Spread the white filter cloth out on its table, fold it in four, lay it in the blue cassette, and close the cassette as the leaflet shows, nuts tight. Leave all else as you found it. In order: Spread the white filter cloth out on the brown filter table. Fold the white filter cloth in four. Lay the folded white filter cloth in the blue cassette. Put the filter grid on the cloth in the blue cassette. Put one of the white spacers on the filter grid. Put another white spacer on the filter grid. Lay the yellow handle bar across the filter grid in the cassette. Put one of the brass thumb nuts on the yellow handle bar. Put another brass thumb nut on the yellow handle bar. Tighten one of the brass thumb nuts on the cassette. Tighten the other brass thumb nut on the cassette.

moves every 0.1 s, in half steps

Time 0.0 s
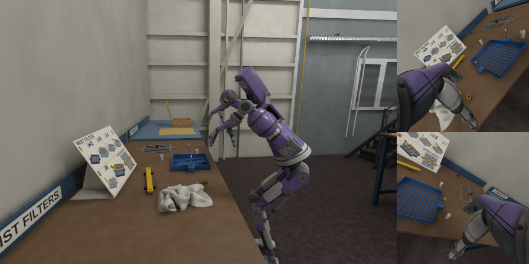C511 R532557609500600500403500522096t515488623i521606624m504606625r487607622e561517679 L532567499500600500597500478096t515512623i521394624m504394625r487393622e609568482

hold
R500494500 L500494500
R500480500e499488498 L500480500e486498503
R502462499501500502500e502472499 L502462499501500502500e481488506
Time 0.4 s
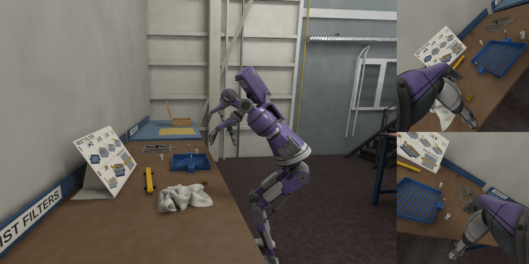C511 R532554609500600500403500522096t515488623i521606624m504606625r487607622e561516679 L532564499500600500597500478096t515512623i521394624m504394625r487393622e607568482

R502448499e505458497 L500448500e478476505
R502444499e508456498 L500446500e479468503
R500448500e508458498 L500450500e481466503
R500452500e509456500 L500452500e488464502
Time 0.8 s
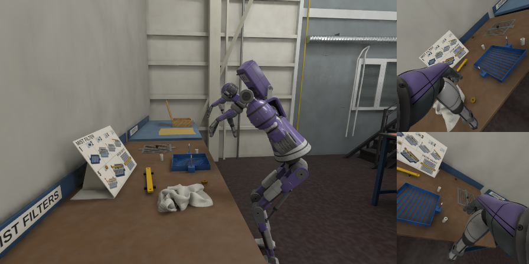C511 R532543609499600500403499522096t515488623i521606624m504606625r487607622e562507678 L532554499499600501597501478096t515512623i521394624m504394625r487393622e603562483

R500458500e510458501 L500458500e490466503
R498466501e508464502 L500464500e491470505
R498480501e506472503 L500476500e496478509
R498494501499500498500 L498492501499500498500e497490506
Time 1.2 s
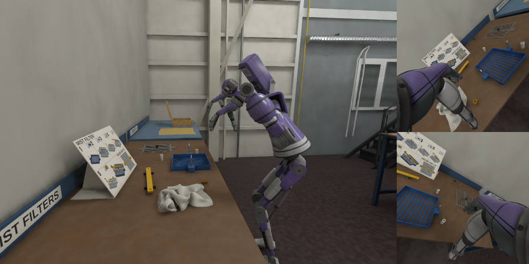C511 R532537609499600500403499522096t515488623i521606624m504606625r487607622e564499678 L532547499499600501597501478096t515512623i521394624m504394625r487393622e601555484

Le497500504
hold
hold
R500498500
hold
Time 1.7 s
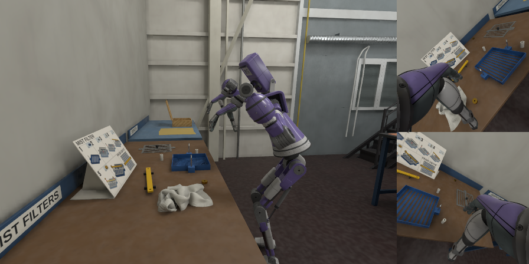C511 R532537609500600500403500522096t515488623i521606624m504606625r487607622e564499679 L532548499500600500597500478096t515512623i521394624m504394625r487393622e601556485

B500502500
B501504501
B501507502
B501509503
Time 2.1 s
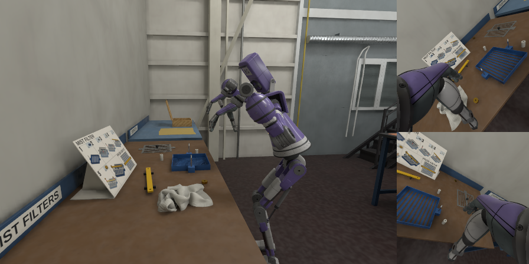C511 R531537607500600500402500522096t515488623i521606624m504606625r487607622e563499677 L531548497500600500598500478096t515512623i521394624m504394625r487393622e601555483

B502511504
B502514505
B503516505
B503519506
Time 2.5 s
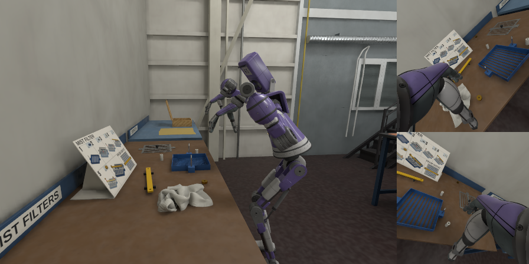C511 R529537602500600500402500521096t515488623i521606624m504606625r487607622e561499671 L531548491500600500598500479096t515512623i521394624m504394625r487393622e600555478

B504521506
B503523507
B504526508
B504528509
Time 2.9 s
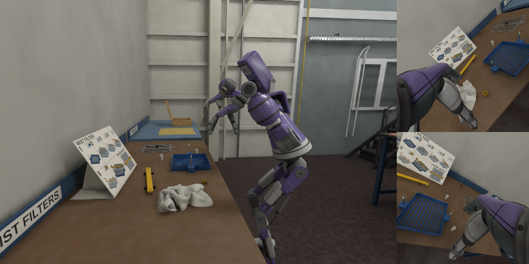C511 R525537589500600500402500519096t515488623i521606624m504606625r487607622e556499661 L529548479500600500598500482096t515512623i521394624m504394625r487393622e599555468

B505529509
B505531509
B505533510
B505534511
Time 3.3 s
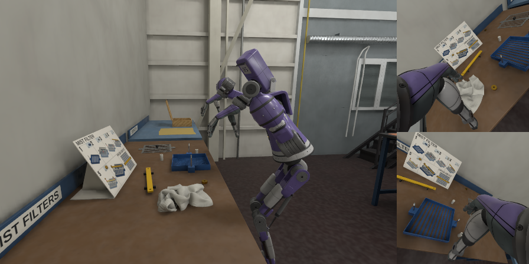C511 R521537574500600500401500516096t515488623i521606624m504606625r487607622e549499647 L528548464500600500599500484096t515512623i521394624m504394625r487393622e598555455

B505536512
B505537512
B506539512
B506541512
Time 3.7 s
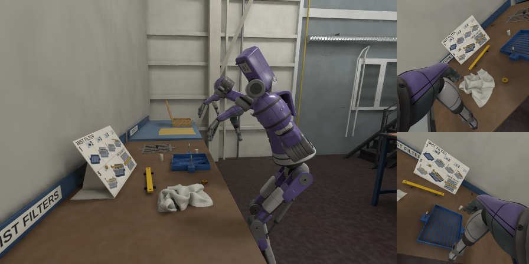C511 R516537555500600500401500512096t515488623i521606624m504606625r487607622e542499629 L527548445500600500599500488096t515512623i521394624m504394625r487393622e598555440

B506540512
B506541513
B507542513
B507543513
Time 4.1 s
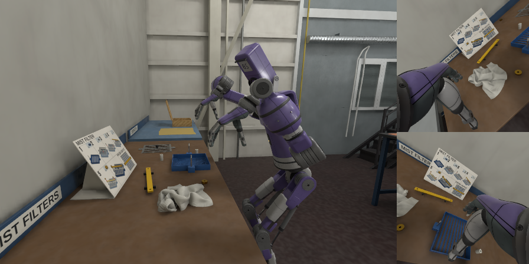C511 R512537535500600500400500509096t515488623i521606624m504606625r487607622e535499610 L526548425500600500600500491096t515512623i521394624m504394625r487393622e597555422

B506543513
B506543514
B506542513
B506543513
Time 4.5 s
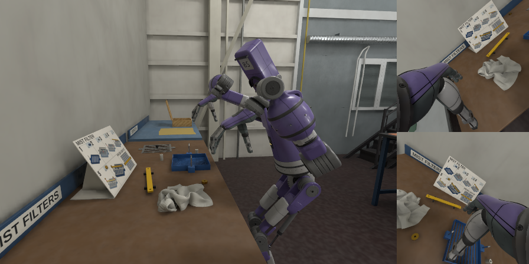C511 R508537514500600500400500505096t515488623i521606624m504606625r487607622e529499590 L527548405500600500600500495096t515512623i521394624m504394625r487393622e598555405

B507543513
B507542513
B506542513
B506541513
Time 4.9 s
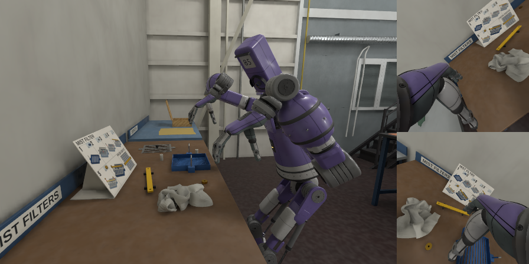C511 R505537492500600500400500501096t515488623i521606624m504606625r487607622e523499569 L528548384500600500600500499096t515512623i521394624m504394625r487393622e599555387

B506539512
B506538512
B505538512
B505536512
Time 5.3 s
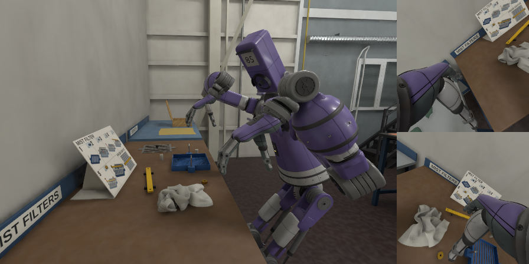C511 R503537473500600500400500498096t515488623i521606624m504606625r487607622e518499550 L530548366500600500600500502096t515512623i521394624m504394625r487393622e600555371

B505535511
B505534510
B505532509
B505529509
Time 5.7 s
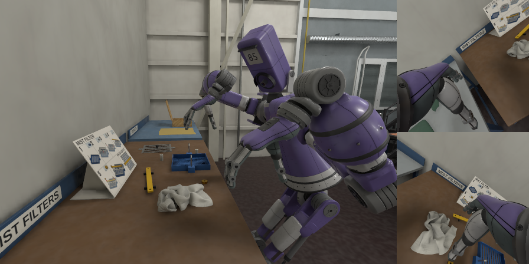C511 R502537456500600500400500495096t515488623i521606624m504606625r487607622e515499534 L532548350500600500600500505096t515512623i521394624m504394625r487393622e602555357

B505528509
B504525508
B503524507
B503521507
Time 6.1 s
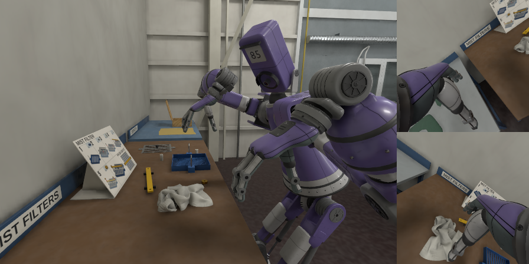C511 R501537444500600500400500493096t515488623i521606624m504606625r487607622e512499521 L533548338500600500600500507096t515512623i521394624m504394625r487393622e604555346

B503520506
B503517505
B502514504
B502511504
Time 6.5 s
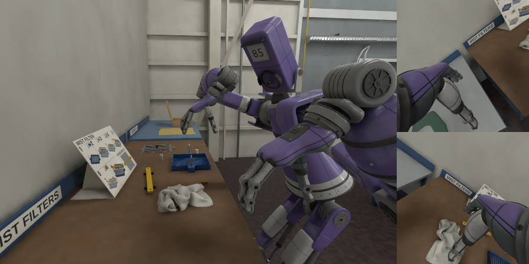C511 R501537435500600500400500491096t515488623i521606624m504606625r487607622e511499512 L535548330500600500600500509096t515512623i521394624m504394625r487393622e605555339

B502509503
B501507502
B500505501
hold
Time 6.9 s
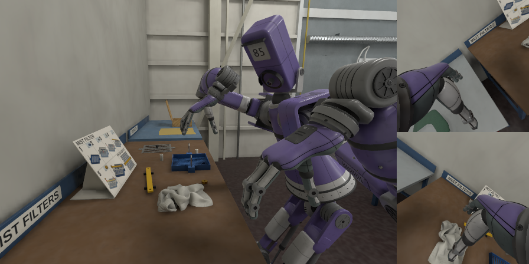C511 R501537432500600500400500491096t515488623i521606624m504606625r487607622e510499508 L535548328500600500600500509096t515512623i521394624m504394625r487393622e606555336

hold
hold
hold
hold
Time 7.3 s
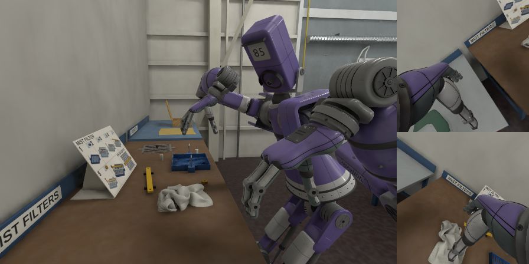C511 R501537433500600500400500491096t515488623i521606624m504606625r487607622e510499508 L535548328500600500600500509096t515512623i521394624m504394625r487393622e606555335

hold
hold
R504504498498500496500
R508508493496498493500
R515514490493498488500e500500504
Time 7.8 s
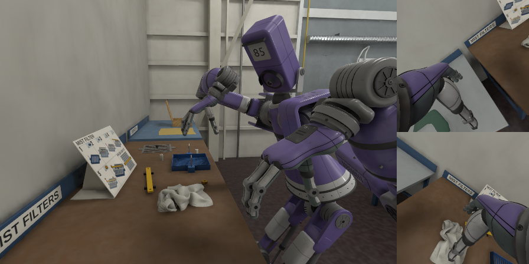C511 R502538432502600499400502490096t515488623i521606624m504606625r487607622e510500508 L535548328500600500600500509096t515512623i521394624m504394625r487393622e606555335

R520518487490498482500e500500509
R529520482487498475500e499504507
R536524478483498468500e497514506
R545524473480498463500e498510513
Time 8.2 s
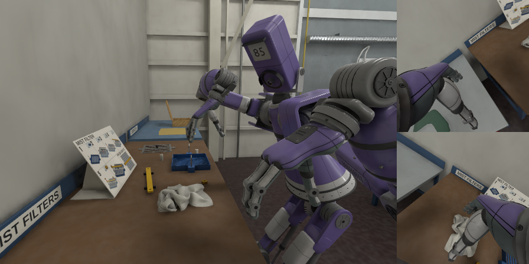C511 R508542428518598490402517488096t515488623i521606624m504606625r487607622e510501510 L535548328500600500600500509096t515512623i521394624m504394625r487393622e606555335

R552522469476500456500e497514515
R559516466473504451500e499510514
R562508464470508446500e496516514
R566496459466512439500e496516518
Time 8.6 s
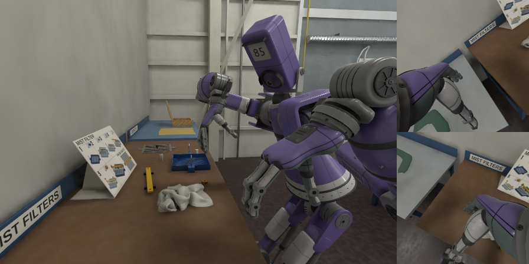C511 R521545420548583473412545484096t515488623i521606624m504606625r487607622e509503512 L535548328500600500600500509096t515512623i521394624m504394625r487393622e606555335

R567484456464516431500e497518520
R559468454463522424500e497522520
R546448452461528421500e498522522
R530434451461536416500e499522523
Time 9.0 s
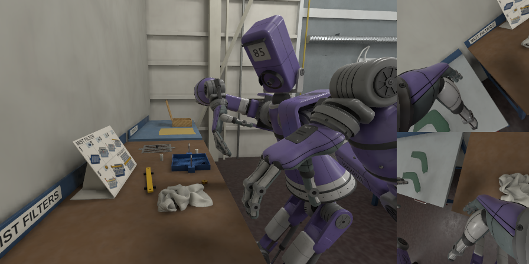C511 R534537410574541447442579479096t515488623i521606624m504606625r487607622e509507516 L535548328500600500600500509096t515512623i521394624m504394625r487393622e606555335

R508422452460542410500e500522525
R478416455461548405500e500526525
R442416461465554403500e500528525
R409422472466562400500e502528529
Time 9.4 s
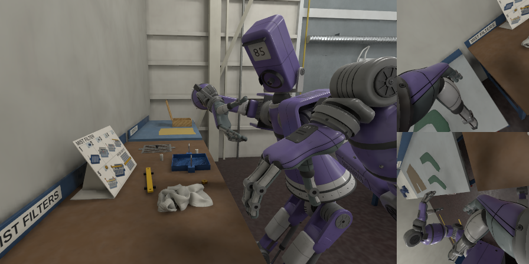C511 R530518400558477421491594466096t515488623i521606624m504606625r487607622e509511521 L535548328500600500600500509096t515512623i521394624m504394625r487393622e606555335

R376440486469568398500e503528530
R346462502473574394500e504528528
R324496524478580393500
R312534548481584394500
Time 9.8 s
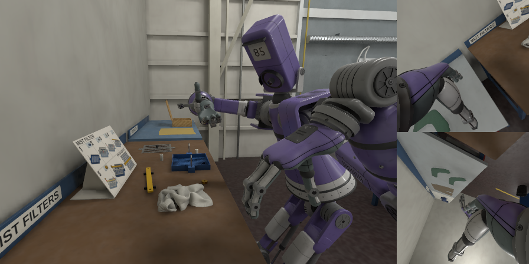C511 R498509399482445418532575442096t515488623i521606624m504606625r487607622e510517526 L535548328500600500600500509096t515512623i521394624m504394625r487393622e606555335

R317572573484586397500e506528528
R322612600490592394500e506532524
R346644623499594398500e508526527
R375668646507596400500e508522523
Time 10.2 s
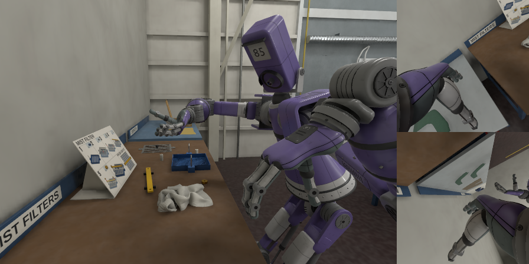C511 R460530419412480457531545416096t515488623i521606624m504606625r487607622e511522531 L535548328500600500600500509096t515512623i521394624m504394625r487393622e606555335

R410682661515596407500e507520517
R450676667527588417500e506518515
R483654660538574424500e504514507
R508628644545556428500e501512502
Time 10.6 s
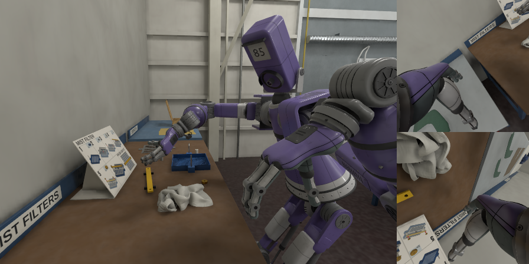C511 R447567454409537517504550413096t515488623i521606624m504606625r487607622e513527535 L535548328500600500600500509096t515512623i521394624m504394625r487393622e606556335

R525600628547540431500e498506496
R534574603545520432500e495506491
R537548580539504433500e494504485
R541528557527490433500
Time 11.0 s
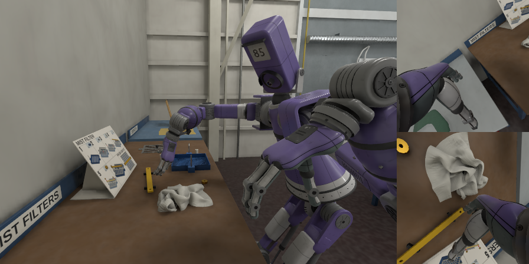C511 R454584478439564547519569431096t515488623i521606624m504606625r487607622e512528534 L535548328500600500600500509096t515512623i521394624m504394625r487393622e606556335

R542516539514480435500
R540504523505474438500
R536494512496472443500
R533488502487470448500e492500482
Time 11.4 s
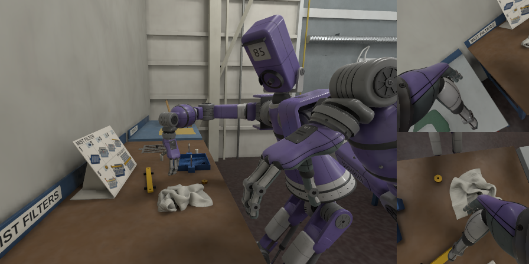C511 R463587483460580544553560440096t515488623i521606624m504606625r487607622e511529531 L535548328500600500600500509096t515512623i521394624m504394625r487393622e606555335

R532484496480468452500e493498483
R528480494478472460500e494498485
R526478490475474463500e495500487
R521478488475476471500e495502487
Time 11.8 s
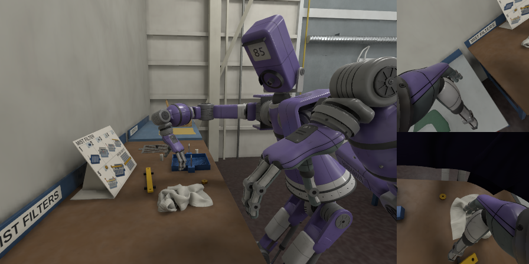C511 R471583482484596523582526449096t515488623i521606624m504606625r487607622e510528528 L535548328500600500600500509096t515512623i521394624m504394625r487393622e606555335

R517478489475480475500e496502489
R513478491478484480500e497500490
R511486492482486485500e498502492
R508488493484490488500e497500495
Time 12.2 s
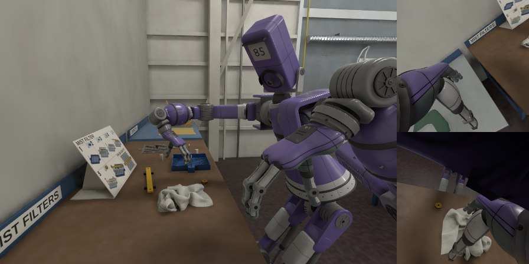C511 R474579479496600505591506458096t515488623i521606624m504606625r487607622e509528526 L535548328500600500600500509096t515512623i521394624m504394625r487393622e606555335

R504492495489494492500
R502494499494496497500
hold
hold
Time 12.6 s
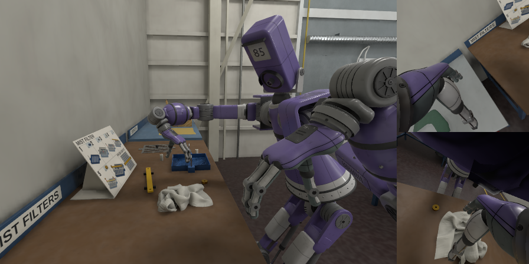C511 R475578478500600500592500461096t515488623i521606624m504606625r487607622e509528526 L535548328500600500600500509096t515512623i521394624m504394625r487393622e606555335

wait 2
L498502501
L493506504
L487512509503502501500e492508502
L481516515504502500500e486512503
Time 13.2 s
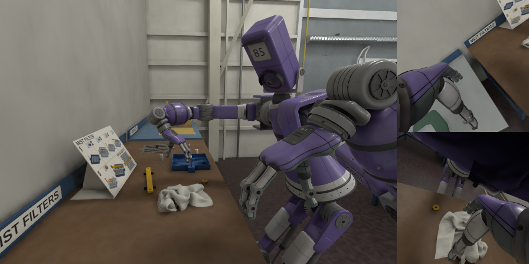C511 R475578478500600500592500461096t515488623i521606624m504606625r487607622e509529526 L534549328500600501600500509096t515512623i521394624m504394625r487393622e605556335

L474520519507504501500e484514504
L466526525507504501500e480516504
L461530533509506500500e476520506
L456532540509506500500e472522506
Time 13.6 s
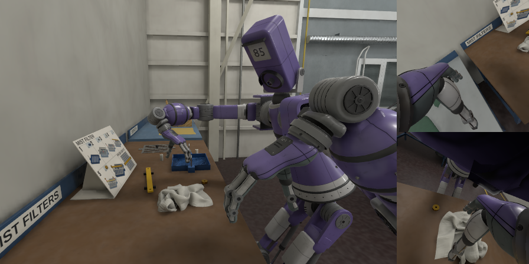C511 R475578478500600500592500461096t515488623i521606624m504606625r487607622e509529526 L529553333500600505600499506096t515512623i521394624m504394625r487393622e601559336

L451532548510508501500e468522508
L445534558510510501500e462524510
L441532567510512501500e457524512
L438532578511514503500e452524513
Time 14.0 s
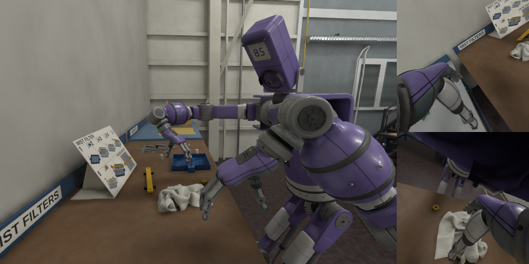C511 R475578478500600500592500461096t515488623i521606624m504606625r487607622e509528526 L517561345501599512600499499096t515512623i521394624m504394625r487393622e593563338

L436530588509516504500e449524515
L437526596509516504500e443520517
L439520604509518504500e440516519
L442518614506522503500e435512520
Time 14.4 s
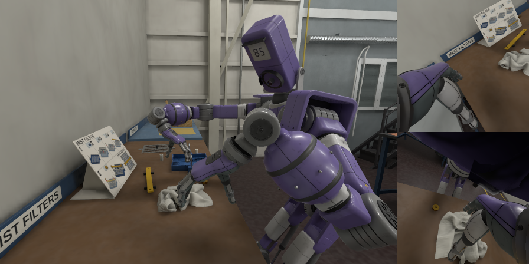C511 R475578478500600500592500461096t515488623i521606624m504606625r487607622e509528526 L504566365501598518599501487096t515512623i521394624m504394625r487393622e582567341

L446516621505524504500e434510520
L453512626503524505500e434504520
L462508626503524505500e435500522
L468506629501524506500e433494523
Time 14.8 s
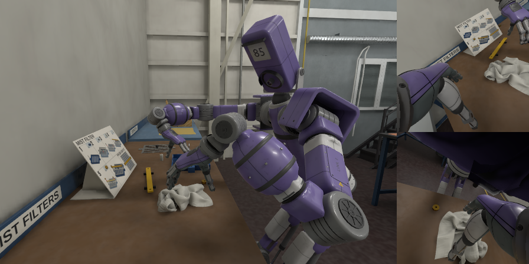C511 R475578478500600500592500461096t515488623i521606624m504606625r487607622e509529526 L494569390503598520596503471096t515512623i521394624m504394625r487393622e568568345

L479504628498526505500e436488524
L488506623498526505500e439482522
L496506614496524505500e444478519
L504510607494524506500e445476521
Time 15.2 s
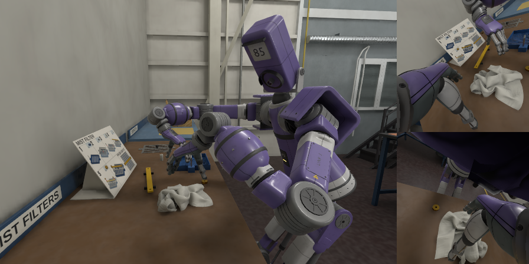C511 R475578478500600500592500461096t515488623i521606624m504606625r487607622e509528526 L491570415503599517589505454096t515512623i521394624m504394625r487393622e555564350

L509510595494522506500e452474520
L514512588493522504500e453474519
L516514575493520504500e458472519
L519516563490518503500e465472515
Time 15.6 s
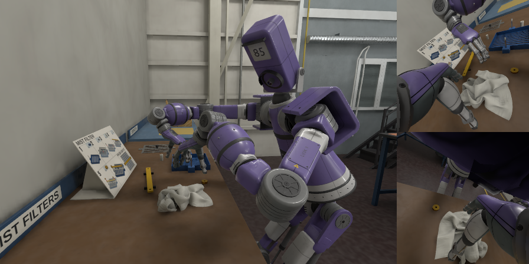C511 R475578478500600500592500461096t515488623i521606624m504606625r487607622e509528526 L494572433502599510580504441096t515512623i521394624m504394625r487393622e545558354

L518516554490516503500e468470513
L518516545492514502500e472472511
L517516534492512502500e478478510
L514512526495510503500e482480510
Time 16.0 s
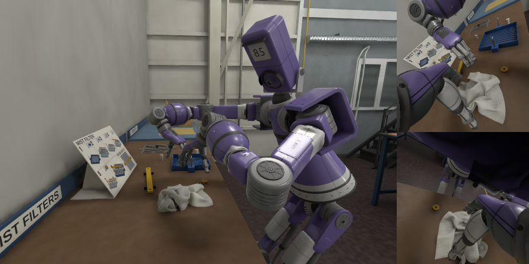C511 R475578478500600500592500461096t515488623i521606624m504606625r487607622e509529526 L497576442501600503574501433096t515512623i521394624m504394625r487393622e539553357

L512510521495508503500e487482505
L509510513e490488503
L504506507497502499500e495492503
hold
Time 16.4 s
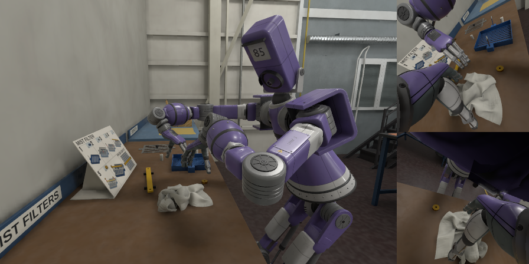C511 R475578478500600500592500461096t515488623i521606624m504606625r487607622e509529526 L499578445500600500571500430096t515512623i521394624m504394625r487393622e537550358

hold
hold
hold
R499506498 L503506501m500501500r500501500
